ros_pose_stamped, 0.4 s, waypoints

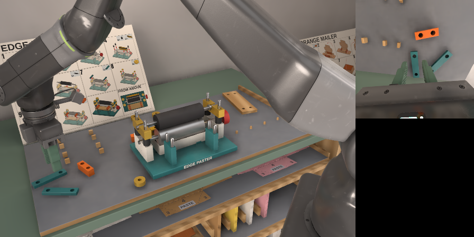R 696 93 876, 0 0 -100, -94 35 0, 32. Base. Camera 122 483 1319, 44 -76 -48, -87 -49 -4
pose: {position: {x: 0.6958, y: 0.0935, z: 0.8762}, orientation: {x: -0.572, y: 0.820, z: -0.002, w: 0.001}}
gripper: {position: 0.0322}
base: {forward: 0.0000, left: 0.0000, turn_left: 0.000}

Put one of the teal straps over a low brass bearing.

pose: {position: {x: 0.6959, y: 0.0929, z: 0.8474}, orientation: {x: -0.572, y: 0.820, z: -0.002, w: 0.001}}
